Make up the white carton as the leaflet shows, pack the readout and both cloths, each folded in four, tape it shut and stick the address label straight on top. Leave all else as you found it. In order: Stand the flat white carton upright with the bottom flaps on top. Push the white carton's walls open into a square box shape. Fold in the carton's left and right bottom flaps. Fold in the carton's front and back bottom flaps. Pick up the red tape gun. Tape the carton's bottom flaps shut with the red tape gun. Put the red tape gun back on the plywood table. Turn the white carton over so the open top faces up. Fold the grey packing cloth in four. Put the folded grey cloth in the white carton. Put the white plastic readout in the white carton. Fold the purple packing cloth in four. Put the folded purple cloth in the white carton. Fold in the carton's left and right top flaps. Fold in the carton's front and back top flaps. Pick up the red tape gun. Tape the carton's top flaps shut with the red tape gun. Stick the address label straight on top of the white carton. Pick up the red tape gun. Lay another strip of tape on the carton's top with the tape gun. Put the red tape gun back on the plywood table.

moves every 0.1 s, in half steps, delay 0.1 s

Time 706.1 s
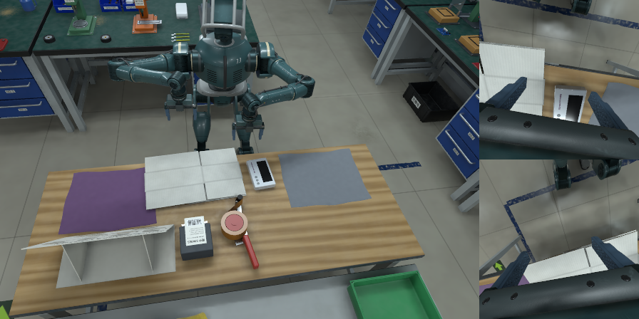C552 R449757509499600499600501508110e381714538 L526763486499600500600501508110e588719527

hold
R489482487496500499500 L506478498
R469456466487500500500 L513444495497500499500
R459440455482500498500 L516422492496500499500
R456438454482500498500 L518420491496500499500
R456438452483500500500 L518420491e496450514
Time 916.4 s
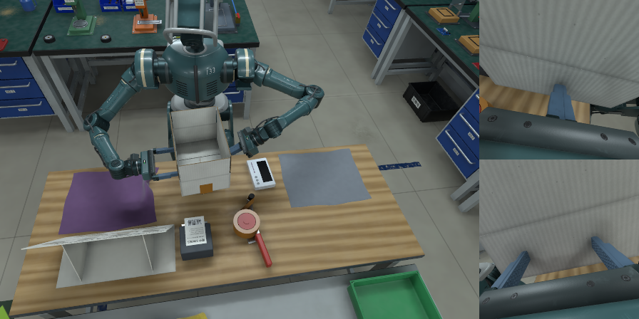C552 R454740433598500521521500402110e361747485 L501741443418554481477500597000e595719511

R515512505499496504500 L486512503
R515524505498492507500 L484524503501498502500
R515528505498492507500 L484528503501496504500
R515528505498492507500 L485528505499496503500
R517530505498492507500 L485528505499496503500
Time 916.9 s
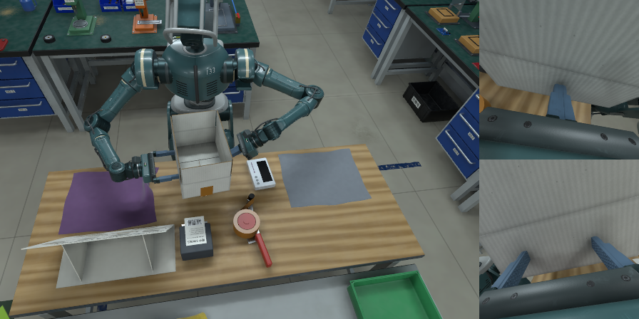C552 R454744432597505523523500403110e362747484 L501746444418554479475500597000e595720511

R516530503499494509500 L486528503499496503500
R516530503497494510500 L486530503499496503500
R515530505496492508500 L485528505
R515530505498492507500 L485528505499496503500
R517530505499492509500 L486528503499496503500
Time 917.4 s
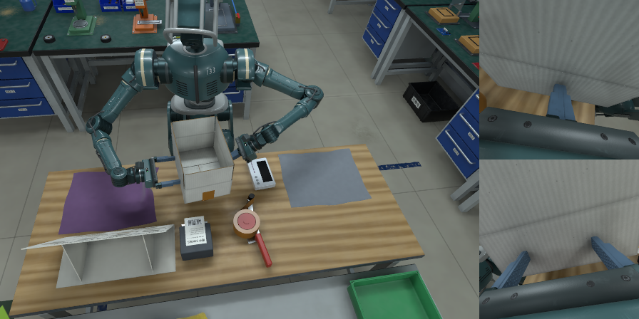C552 R454752431595513527528500404110e364748482 L501754445419554476471500596000e596722514

R517530505497492510500 L486528503501496502500
R515530505496494508500 L486526503499496503500
R515530505496494508500 L484528503499496503500
R515530505499492509500 L484528503
R516530503499492509500 L485526501499496503500
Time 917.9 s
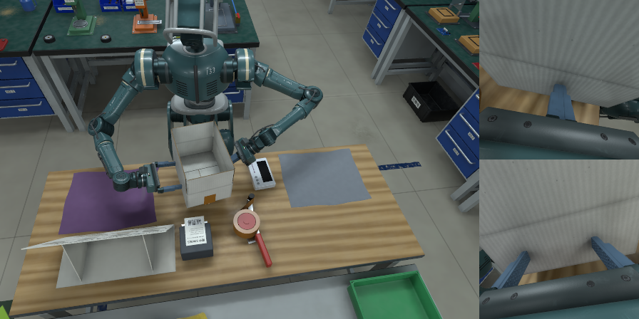C552 R454760430593521531531500405110e367748480 L500763446421554472467500594000e596724515

R517530505496492508500 L486528503499496503500
R515528507496492508500 L486526503499496503500
R515530505496492508500 L485526501499496503500
R517530505498492507500 L485528501499496503500
R517528505498494507500 L485526501499496503500
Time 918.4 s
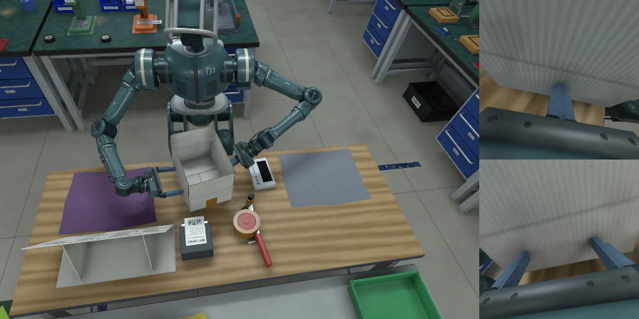C552 R454769429589529535536500407110e370748477 L500771447422554469463500593000e596726516

R515528505496494508500 L485526501499496503500
R515530505496492508500 L485528501499496503500
R517532505498492507500 L485528501499496503500e494508489
R517532507498492505500 L486528503
R515528507497494503500 L487524500498498501500
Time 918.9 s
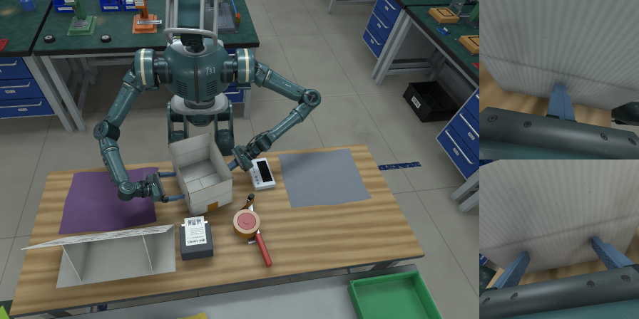C552 R455777428585536537540501408110e374748475 L500779448423554465459500591000e595728516

R516524509 L489522498
R516516509 L488512496
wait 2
R514500510
L489498498
R506500506 L496496499
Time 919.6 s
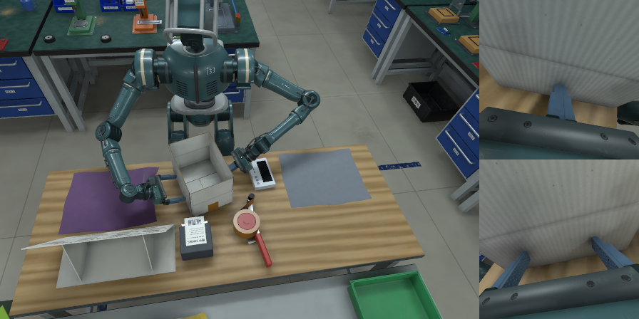C552 R455781428585538537540500409110e376749475 L500783448424554465458500591000e595730515

R496496501e500492494 L506494504
R478488491 L525486510
R462480482 L538480516
R473484488 L525484512
hold
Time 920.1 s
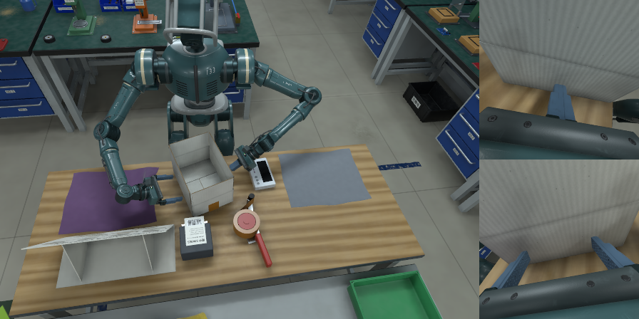C552 R450778426584538538542500409110e375747474 L504780450423553464458500591000e597727521

R499500498
L500500500
hold
hold
R500496500 L500496500
R500482500e500482500 L500484500e500484500
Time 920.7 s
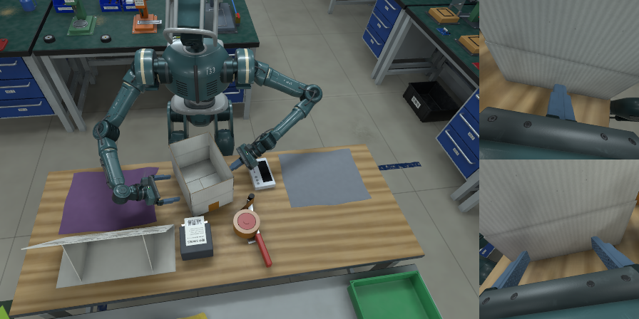C552 R449777425584538538542500409110e375746473 L505779451423553465458500591000e597727522

R500466500e500464500 L500466500e500464500
R500454500e500456500 L500454500e500454500
R500450500e498456501 L500448500e501454502
R500452500e497456499 L500450500e501454502
R500458500e498458501 L500458500e500458500
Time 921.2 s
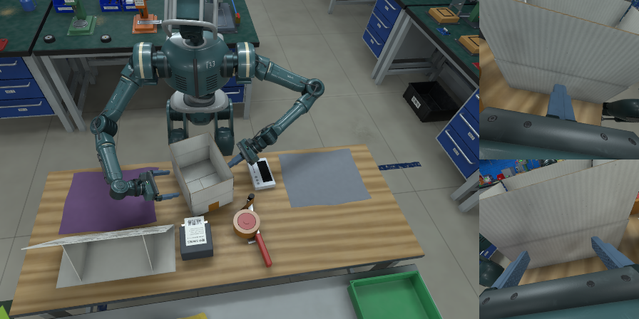C552 R449767425584538539542500409110e374737473 L505769451423553465458500591000e597718522

R500462500e500460500 L500462500e500460500
R500472500e503464501 L500472500e499464498
R500486500e504478501 L500488500e497480499
L500498500
hold
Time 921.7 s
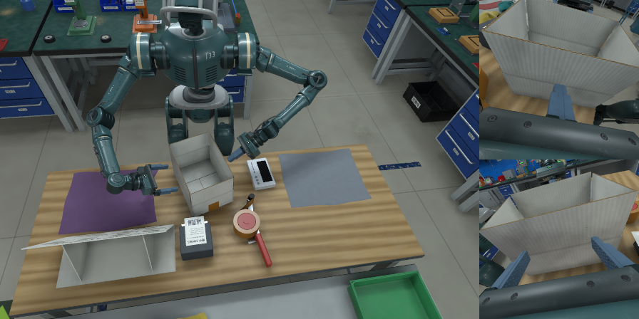C552 R449759425584538538542500409110e375727473 L505761451423553464458500591000e597708522

hold
hold
R496488501490494508460 L508490497509496495540
R494478500480490516460 L514482493518490490540
R492474501475488519460 L518480491521486486540
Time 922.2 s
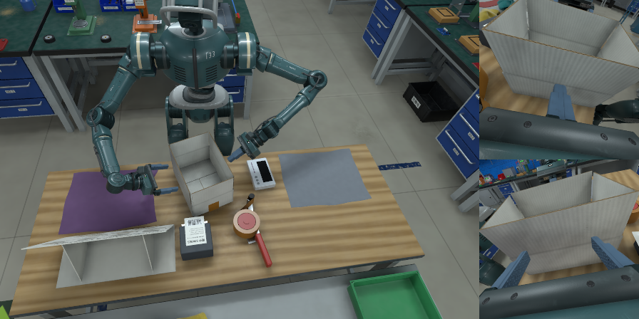C552 R449758426583541539543498410106e374726473 L506760451424555465457498590000e597707521

R492474501475488519460 L519482493523486486540
R493472498475486519467 L520480491521486486538
R493472498476486521500 L520480491521486486500
R494472500476488521500 L519480493521486486500
R491472499475488519500 L519480493521486486500
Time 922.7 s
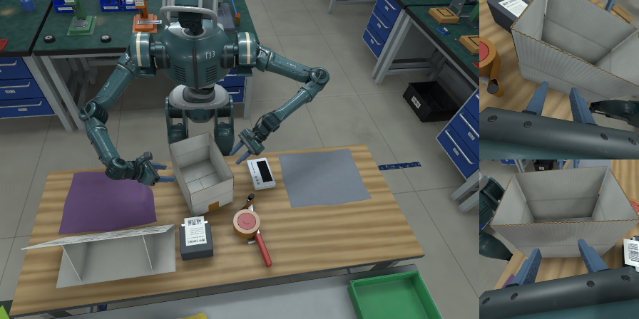C552 R447750426568564535555487418061e371718471 L511755449437571468445487582043e598702519

R490472497475488519500 L517480494521486486500
R490472497475486519500 L519480493521486486500
R493470498477486519500 L519480493521486486500
R495472498477486519500 L518480491521486488500
R505480496480480516500 L516486486518480490500
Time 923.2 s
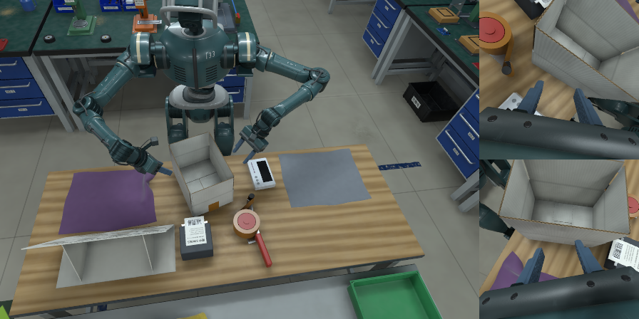C552 R445742425551583525568480429055e369710469 L517749447451584476432480570054e596699513

R516490497484472510500 L514494480516472490500
R520496497488468508500e529482479 L515496478514468491500
R522496496488466508500 L515496476514468491500
R520496497488468508500 L514496478514470491500
R520496497487468507500 L514496478512468492500e486486473
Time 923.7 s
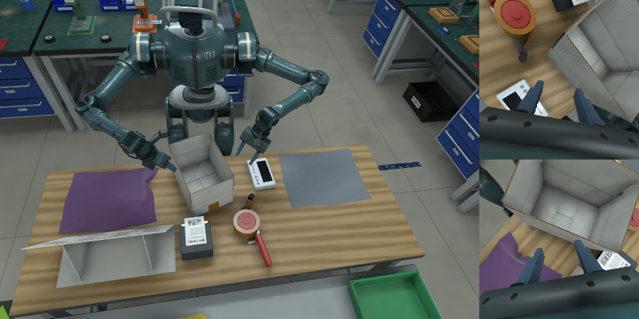C552 R449739425535591522585478453055e376704463 L521746442464591479415478547054e594697507

R520494497487468507500 L515496478511468490500
R520494495486470509500 L515496478514470491500
R521494495486468509500 L514496478514470491500
R521494495486468509500 L514494478514468491500
R520496495488470508500 L514494478512468492500
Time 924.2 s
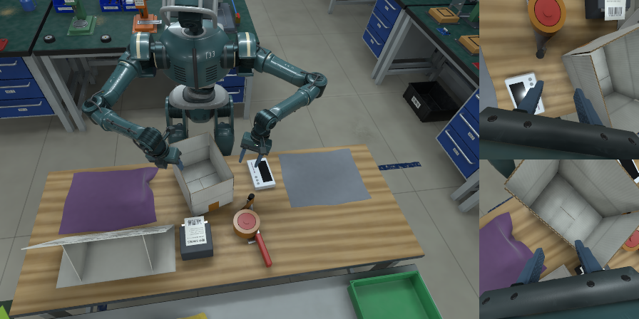C552 R455738424521596518597482484055e385701459 L525745436479596482403481517054e589695499

R521494495487468507500 L514494478512468492500
R521494495487468507500 L514496480514468491500
R520494495486468509500 L514496480514468491500
R521494495486468509500 L514494480514470491500
R523494494488468508500 L514494480514470491500
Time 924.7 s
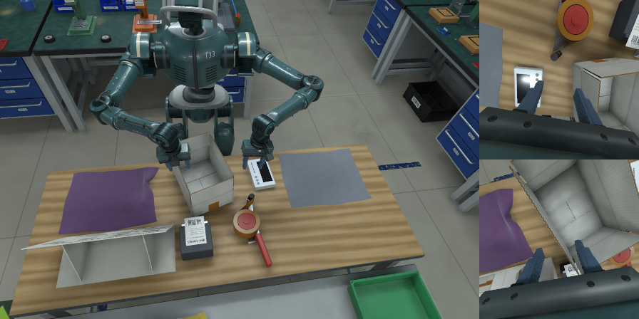C552 R460736422509599510598490516055e393697456 L529744430491599490402489484054e584693491

R521494493488468508500 L512496481514468491500
R519496493487470507500 L512496481512468492500
R513498493492468503500 L512496479506468494500
R503500490498466501500 L511498477501466497500
R499500490500464500500 L511500477500466500500
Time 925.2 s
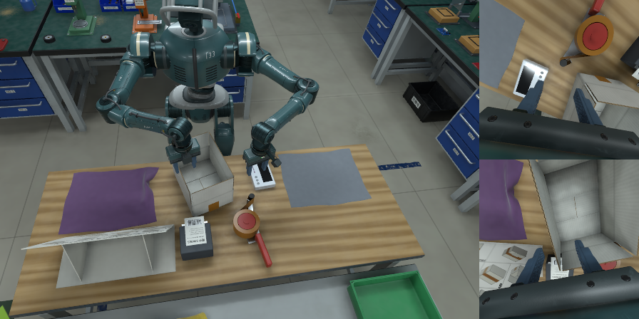C552 R466735421501600500589499545055e400694455 L533742424499600500411500454054e578691484

R499500490500466500500e502492499 L511500477500466500500
R499502492500466500500e500492500 L511502477500466500500
R499502492502466499500e504494499 L511500477500466500500
R499502490502466499500 L511500477500464500500e490492491
R499500490500466500500 L509500478499464498500
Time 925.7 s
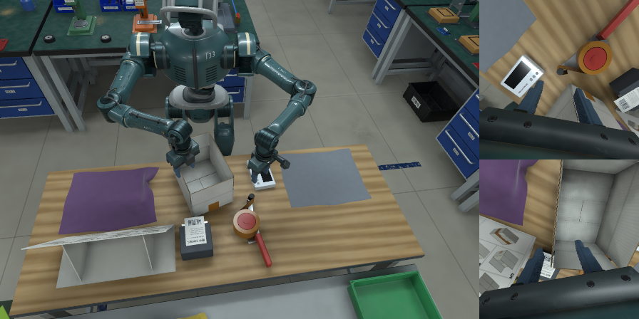C552 R465735418500600500569500573055e401693454 L536743418499600500431500427054e575692482

R499500490500466500500 L511498477499466498500
R499502490500464500500 L511500477500466500500
R499502490499464498500 L510500475500466500500
R499502492501466497500 L511502477500466500500
R497502492502466499500 L511500477500464500500
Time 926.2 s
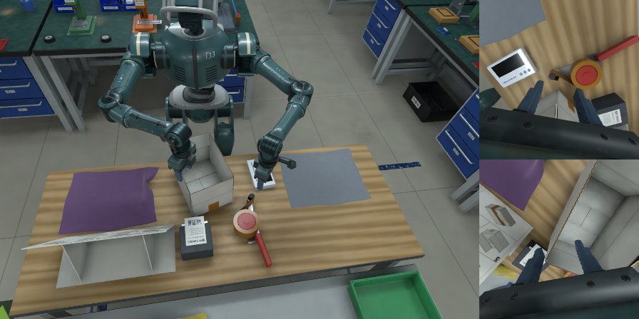C552 R465736415500600500541500591055e401692454 L539742412500600501459500409054e571690479

R499500492500466500500 L511500477500466500500
R499500490500464500500 L511500477499466498500
R499502490500466500500 L510500480499468498500
R500502494500480500500 L506500487500480500500
hold
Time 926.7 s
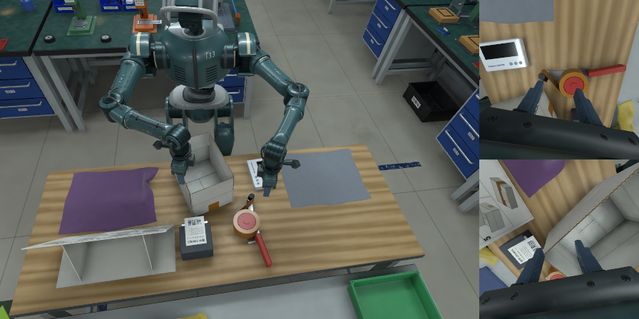C552 R465736413500600500508500600055e402692454 L542743405500600501491501400054e567690476

hold
hold
B500501500
B501503501
B501507502
B501511504
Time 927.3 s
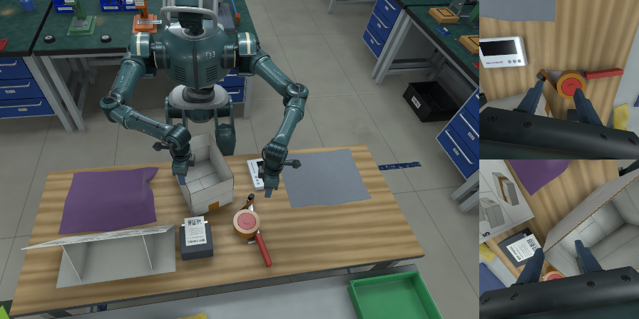C552 R465736412500600500506500600055e403692454 L542743405500600501494501400054e567690475

B501514505
B501517506
B501521507
B502524508
B502526509
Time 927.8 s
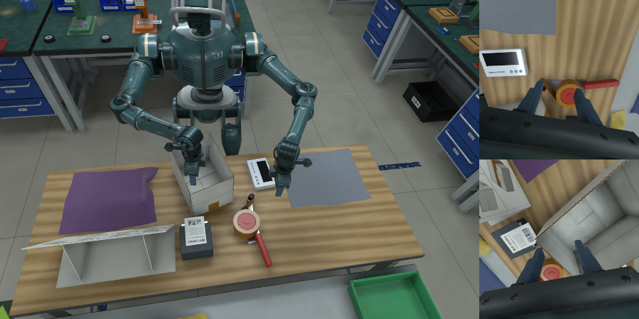C552 R476736412500600500504500600055e414692453 L554743407500600501496501400054e577690478

R500500500 B502529510
B502531510
B503533511
B503535512
B503536512
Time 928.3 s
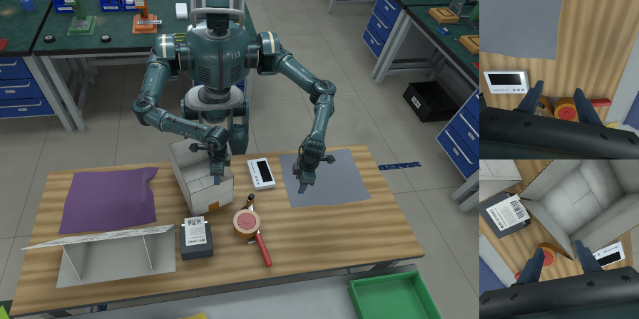C552 R498736413500600500500500600055e434692451 L576743410500600501500501400054e596690482

B502537513
B502538513
B503538513
B503538513
B503537513
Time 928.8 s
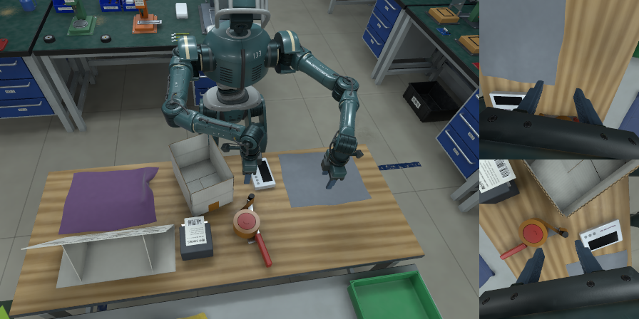C552 R526736416500600500495500600055e459692450 L603743416500600501505501400054e620690489

B503537512
B502536512
B502535512
B502532511
B503530510
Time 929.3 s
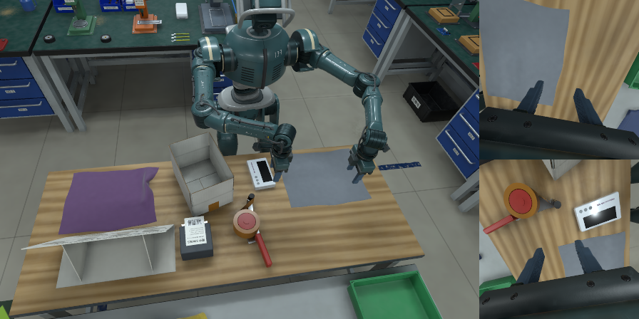C552 R552736419500600500490500600055e485692450 L630743424500600501510501400054e643690497

B502528509
B502525509
B502523508
B502520507
B501516505
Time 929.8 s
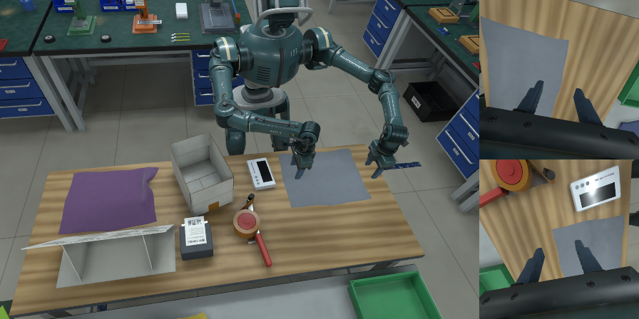C552 R572736422500600500487500599055e503692451 L649743430500600501513501401054e660690504

B501513504
B501510503
B500506502
hold
hold
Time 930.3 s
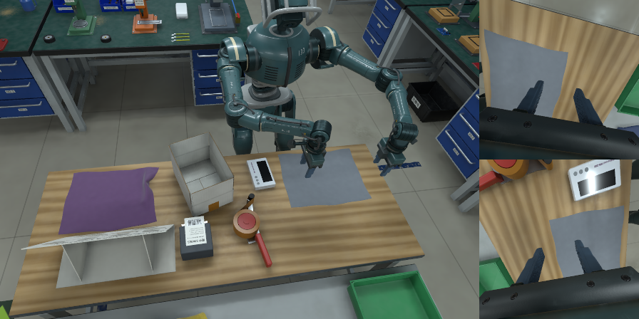C552 R581736424500600500485500599055e511692452 L658743432499600501515501401054e667690507

hold
hold
hold
hold
hold
